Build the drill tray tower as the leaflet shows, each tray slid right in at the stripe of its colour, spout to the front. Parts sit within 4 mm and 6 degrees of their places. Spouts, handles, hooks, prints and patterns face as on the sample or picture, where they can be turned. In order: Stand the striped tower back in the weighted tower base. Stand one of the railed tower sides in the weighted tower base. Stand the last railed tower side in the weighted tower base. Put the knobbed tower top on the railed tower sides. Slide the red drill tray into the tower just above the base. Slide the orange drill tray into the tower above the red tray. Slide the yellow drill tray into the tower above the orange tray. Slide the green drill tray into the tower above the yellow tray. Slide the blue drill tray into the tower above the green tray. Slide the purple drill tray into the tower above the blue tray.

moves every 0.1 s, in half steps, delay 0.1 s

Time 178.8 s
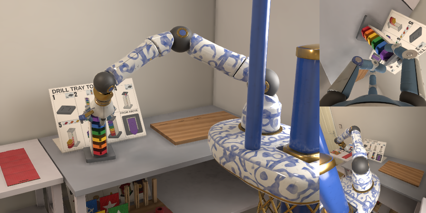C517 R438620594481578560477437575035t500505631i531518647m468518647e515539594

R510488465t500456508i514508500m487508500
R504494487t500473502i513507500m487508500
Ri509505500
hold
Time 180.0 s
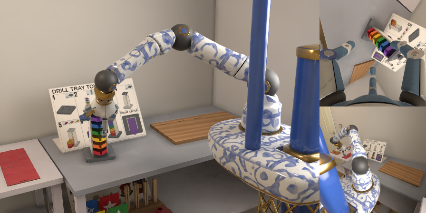C517 R439618588481578560477437575093t500446647i547527647m453527647e515538592

done
